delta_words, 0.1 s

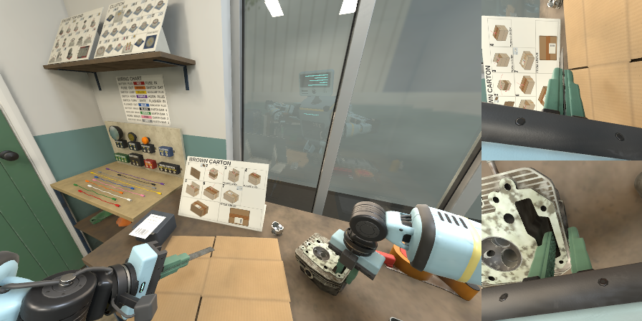R 305 493 303, -1 100 1, 58 2 -81, 18. L -142 378 265, 52 50 69, -30 87 -40, 1. Base. Head -7 23. Camera 571, 0 39 92, 100 0 0

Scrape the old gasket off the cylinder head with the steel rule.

R right 1 up 20 tipaway 0 open 6 L right 0 close 1 B500500500 E501500
